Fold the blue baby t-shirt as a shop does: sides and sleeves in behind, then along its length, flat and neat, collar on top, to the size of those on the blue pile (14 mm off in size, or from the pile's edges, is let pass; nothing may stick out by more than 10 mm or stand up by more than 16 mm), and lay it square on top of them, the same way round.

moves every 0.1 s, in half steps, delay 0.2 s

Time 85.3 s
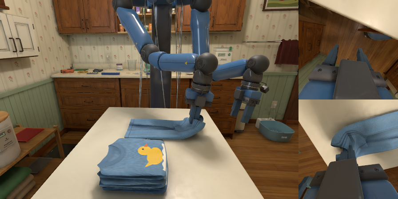C519 R544573391488599501401488508005e503510454 L597576403482598493489505599060e577535479

R484478503500500490500
R484480503500500490500
R483480501500498490500
R483482501500500490500
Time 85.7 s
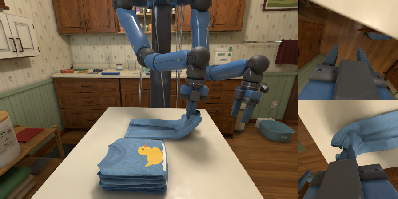C519 R541568391495600500400495509005e498514456 L597576403482598493489505599060e577535479

R481484502500500490500
R481484502498500488500
R478484502498500488500
R478484502500500487500
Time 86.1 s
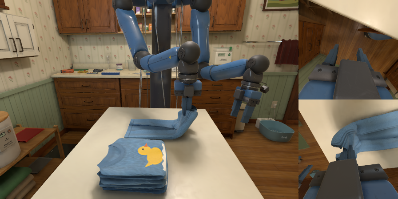C519 R537564392503600500400503508005e493518458 L597576403482598493489505599060e577535479

R478486502500500487500
R477488500500500487500
R477488500499500486500
R478488502499500486500
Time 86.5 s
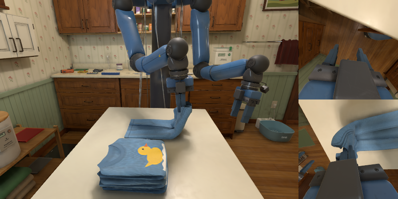C519 R532561392513599499401513508005e488521461 L597576403482598493489505599060e577535479

R477492503499500486500
R476492502499500486500
R476494502500500484500
R476494502500500484500
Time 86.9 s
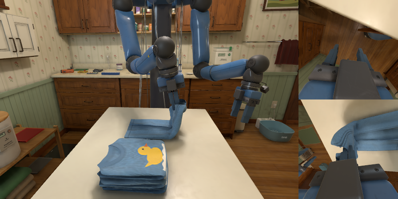C519 R527559393523597498403524508005e482524463 L597576403482598493489505599060e577535479

R476496502499500486500
R476498502499500486500
R476498502500500484500
R476500502500500484500
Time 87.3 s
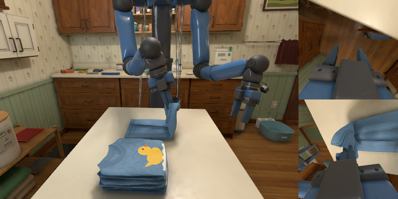C519 R521558393534594497406534508005e477527466 L597576403482598493489505599060e577535479

R478500502499500486500
R488500502
R496500501
hold
